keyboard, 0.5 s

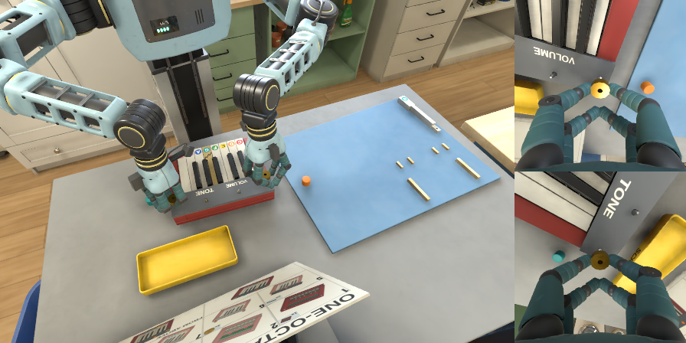R -231 549 348, -8 99 -8, 72 0 -70, 18, tips 19 -17 130, 19 17 131, -19 4 127, -19 -7 127. L 3 548 407, 9 99 -14, 85 0 53, 18, tips 18 17 131, 19 -17 131, -19 -6 127, -19 5 127. Base. Camera 630, -4 79 62, 100 5 0

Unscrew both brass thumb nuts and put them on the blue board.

R> d46 r6 w53 e45 x14 L> d46 r6 w40 e24 x14
